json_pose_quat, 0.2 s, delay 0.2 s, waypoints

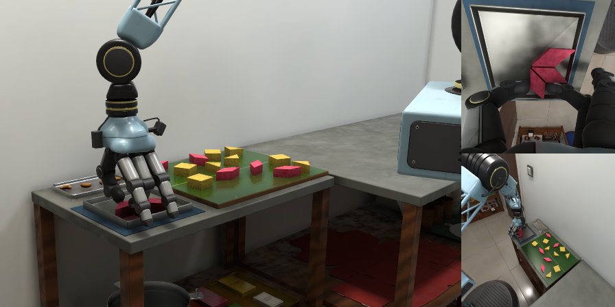R 698 41 809, -3 1 -100, -93 37 4, 28, tips 0 -27 158, 30 107 170, 0 24 161, -30 107 170. Camera 99 906 1174, 39 -89 -24, -91 -41 2
{"arm": {"position": [0.698, 0.041, 0.809], "rotation": [0.012, 0.562, -0.827, -0.014], "gripper": 0.028, "thumb": [0.000, -0.027, 0.158], "index": [0.030, 0.107, 0.170], "middle": [0.000, 0.024, 0.161], "ring": [-0.030, 0.107, 0.170]}}

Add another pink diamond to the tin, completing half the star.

{"arm": {"rotation": [0.014, 0.562, -0.827, -0.011], "gripper": 0.029, "index": [0.030, 0.121, 0.159], "middle": [0.000, 0.025, 0.160], "ring": [-0.030, 0.122, 0.159]}}
